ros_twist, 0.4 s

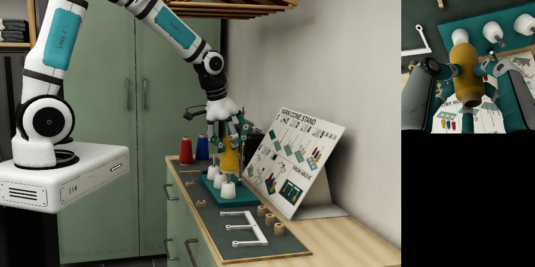R 409 384 194, 21 22 -95, 52 80 30, 41, tips 0 -28 146, 26 -8 146, 17 23 146, -17 23 146, -25 -8 145. Base. Camera 691 -740 463, -31 93 -20, 95 32 1

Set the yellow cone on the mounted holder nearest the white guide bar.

twist: {linear: {x: -0.001, y: -0.002, z: -0.128}, angular: {x: 0.00, y: 0.00, z: 0.00}}
gripper: {position: 0.026}
thumb: {thumb_x: 0.000, thumb_y: 0.002, thumb_z: 0.000}
index: {index_x: 0.000, index_y: 0.000, index_z: 0.000}
middle: {middle_x: 0.000, middle_y: 0.000, middle_z: 0.000}
ring: {ring_x: 0.003, ring_y: 0.003, ring_z: 0.000}
little: {little_x: 0.000, little_y: 0.000, little_z: 0.000}
cmd_vel: {linear: {x: 0.000, y: 0.000}, angular: {z: 0.000}}
